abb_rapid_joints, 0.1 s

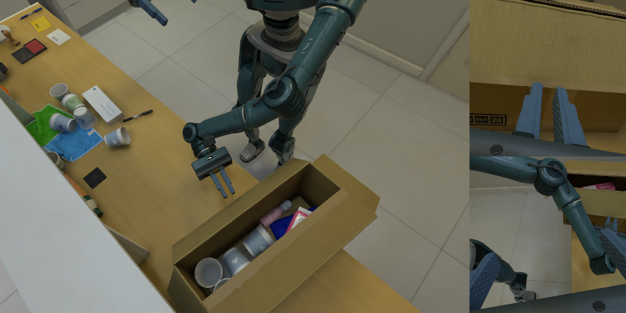R joints 59 33 -27 116 -71 88 -28, 365 -46 510, -14 83 -53, 97 21 8, 110. L joints 65 10 -110 58 -159 114 129, 550 266 180, 30 94 -18, 95 -31 -6, 13. Torso joints 492. Camera 722 512 907, -32 -37 -87, -69 73 -6
T_ROB_R: MoveAbsJ [59.2,32.6,-27.5,115.7,-70.6,87.6,-28.0], vmax, fine, tool0;
T_ROB_R: g_MoveTo 110.0;
T_ROB_L: MoveAbsJ [65.4,10.3,-109.8,58.0,-159.1,114.0,129.5], vmax, fine, tool0;
T_ROB_L: g_MoveTo 13.5;
Set_torso [491.6];

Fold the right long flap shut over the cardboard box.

T_ROB_R: MoveAbsJ [59.1,32.6,-27.5,115.7,-70.6,87.5,-28.0], vmax, fine, tool0;
T_ROB_L: MoveAbsJ [62.4,2.5,-113.8,43.7,-156.3,111.7,133.6], vmax, fine, tool0;
